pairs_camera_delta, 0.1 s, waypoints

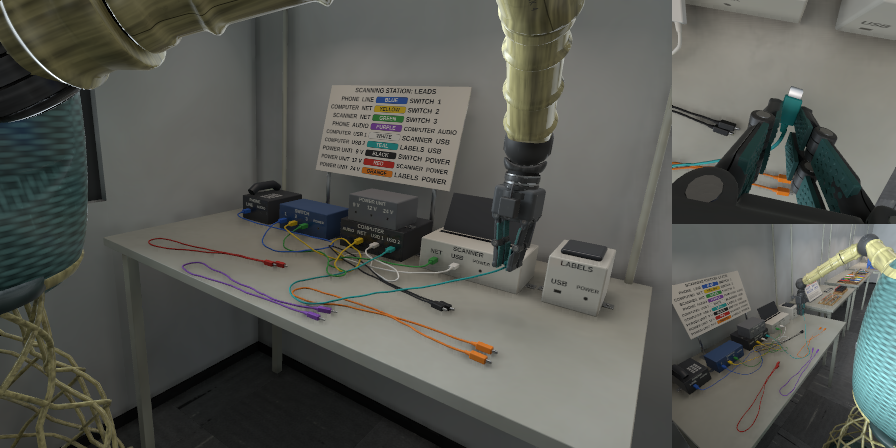R 347 69 866, -5 96 27, 70 23 -68, 16. Base. Camera 1188, 4 -96 -27

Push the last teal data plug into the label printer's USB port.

position x=+70 y=+19 z=-12 rotation rx=+0.1 ry=-4.4 rz=-2.0 grip=-16 | base forward=+0 left=+0 turn_left=+0.0
